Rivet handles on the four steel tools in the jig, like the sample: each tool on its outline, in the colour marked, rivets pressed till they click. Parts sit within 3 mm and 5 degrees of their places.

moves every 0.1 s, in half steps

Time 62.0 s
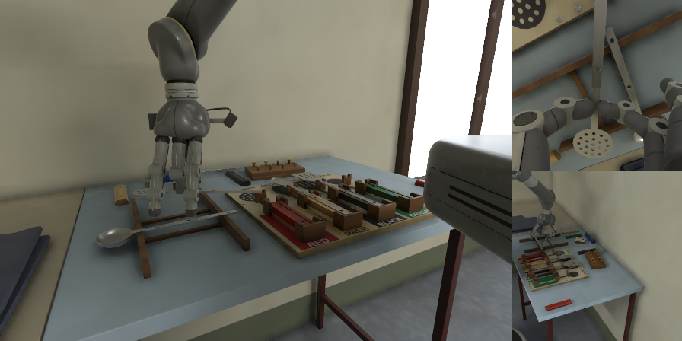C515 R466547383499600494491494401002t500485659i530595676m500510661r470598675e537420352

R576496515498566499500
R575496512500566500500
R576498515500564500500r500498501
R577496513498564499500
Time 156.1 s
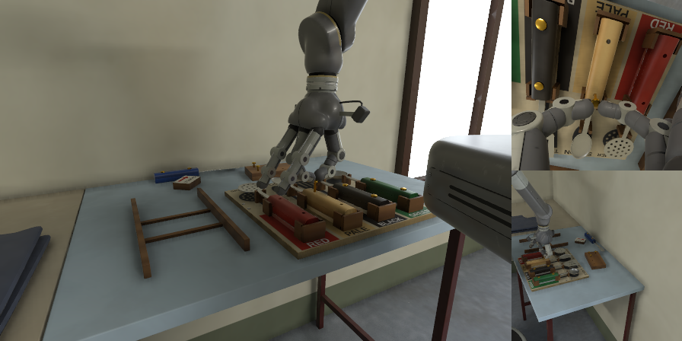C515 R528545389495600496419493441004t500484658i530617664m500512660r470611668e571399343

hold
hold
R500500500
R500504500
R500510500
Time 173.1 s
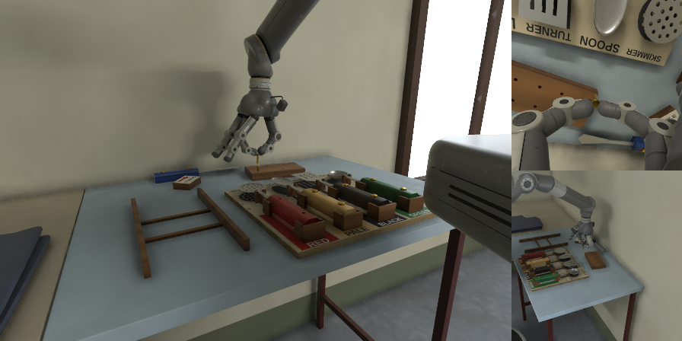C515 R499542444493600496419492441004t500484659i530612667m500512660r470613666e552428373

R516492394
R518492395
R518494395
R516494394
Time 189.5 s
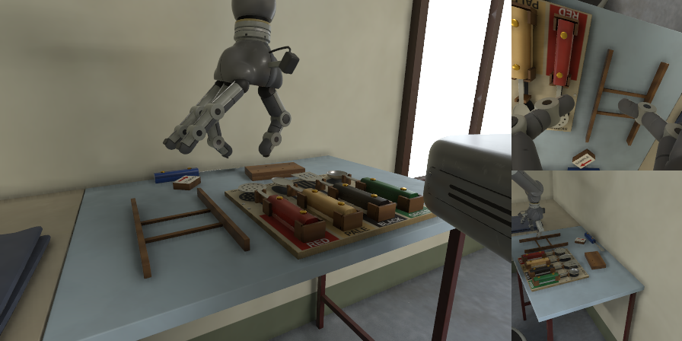C515 R494524371492599494420490441059t500457667i530625657m500540669r470623659e565396331

hold
hold
hold
hold
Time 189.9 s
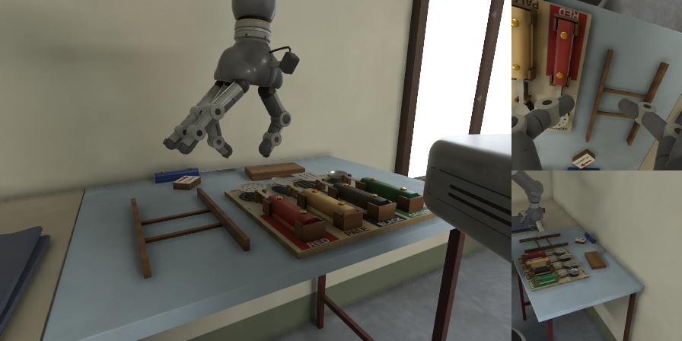C515 R494524371492599494420490441059t500457667i530625657m500540669r470623659e565396331

done
